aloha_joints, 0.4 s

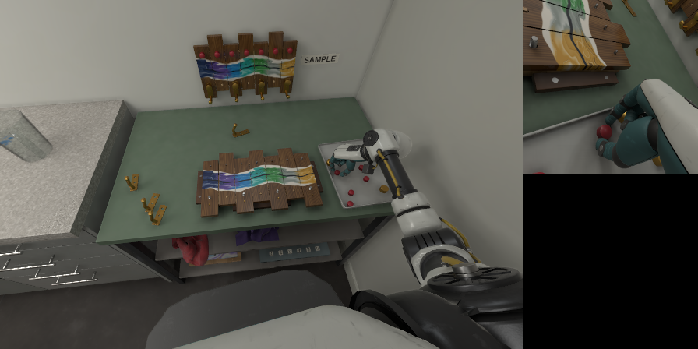R joints 15 36 80 61 -70 -47, 481 -408 19, 1 0 -100, 79 61 1, 11, tips 15 29 124, 15 65 126, 6 43 74, -10 40 66, -21 39 60. Torso joints 441. Base. Head -14 54. Camera 63 -22 685, 57 -14 -81, -24 -97 0
[0.262, 0.630, 1.388, 1.073, -1.214, -0.825, 0.11, 0.015, 0.029, 0.124, 0.015, 0.065, 0.126, 0.006, 0.043, 0.074, -0.010, 0.040, 0.066, -0.021, 0.039, 0.060, 0.441, 0.000, 0.000, 0.000, -0.239, 0.941]

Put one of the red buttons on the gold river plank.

[0.261, 0.630, 1.386, 1.073, -1.216, -0.826, 0.00, 0.015, 0.033, 0.124, 0.016, 0.058, 0.125, 0.006, 0.043, 0.074, -0.010, 0.040, 0.066, -0.021, 0.038, 0.059, 0.441, 0.000, 0.000, 0.000, -0.241, 0.941]
